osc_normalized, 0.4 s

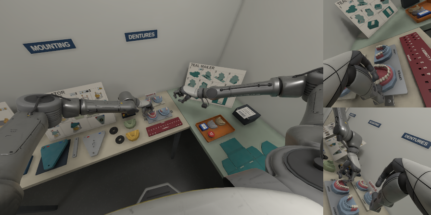R 622 -233 1020, 33 40 -85, 54 66 52, 6, tips 17 35 123, 19 66 124, 7 47 80, -10 44 71. L 647 -31 878, -11 -8 -99, -50 87 -2, 5, tips 17 -35 122, 19 -65 124, 7 -47 77, -11 -44 68. Base. Head -12 48. Camera 134 -19 1525, 65 -14 -75, -21 -98 0

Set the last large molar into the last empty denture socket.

[0.000, 0.000, 0.000, 0.000, 0.000, 0.000, 0.90, 0.000, 0.000, 0.000, 0.000, 0.000, 0.000, 0.000, 0.000, 0.000, 0.000, 0.000, 0.000, -0.002, -0.003, 0.053, 0.001, 0.001, 0.007, 0.91, 0.000, 0.000, 0.000, -0.005, -0.013, 0.001, -0.006, 0.001, 0.007, 0.000, 0.000, 0.006, 0.000, 0.000, 0.000, 0.000, 0.000]
